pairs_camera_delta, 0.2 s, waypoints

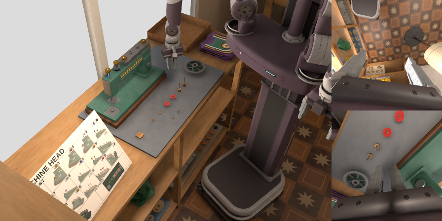R 30 -219 1663, 0 68 73, -95 22 -20, 21. L 467 42 1046, 1 68 73, 60 58 -55, 94. Base. Camera 1230, -1 -68 -73

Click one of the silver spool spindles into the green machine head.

R: position x=+13 y=+19 z=+8 rotation rx=-0.1 ry=-6.1 rz=-6.7 | L: position x=+0 y=+0 z=+0 | base forward=+0 left=+0 turn_left=+0.0
